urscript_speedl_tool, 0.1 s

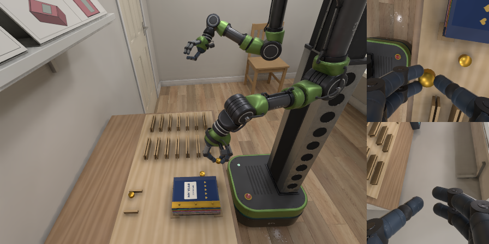R 2 324 994, -70 21 -68, -15 -98 -15, 11, tips 0 -14 145, 12 14 147, -12 14 147. L 94 563 475, 6 100 0, -100 6 -3, 13, tips 0 16 145, 12 -14 147, -12 -14 147. Base. Camera 1452, -4 62 79, 100 7 0

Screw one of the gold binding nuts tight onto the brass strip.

speedl(in_tool([0.000, 0.000, 0.000, 0.00, 0.00, 0.00]), a=5) # right
rq_move(233) # right
set_thumb([0.000, 0.000, 0.000]) # right
set_index([0.000, 0.000, 0.000]) # right
set_middle([0.000, 0.000, 0.000]) # right
speedl(in_tool([0.150, 0.184, -0.018, 0.02, 0.02, -0.21]), a=5) # left
rq_move(255) # left
set_thumb([0.000, 0.000, 0.000]) # left
set_index([0.000, 0.000, 0.000]) # left
set_middle([0.000, 0.000, 0.000]) # left
set_base([0.000, 0.000, 0.00])
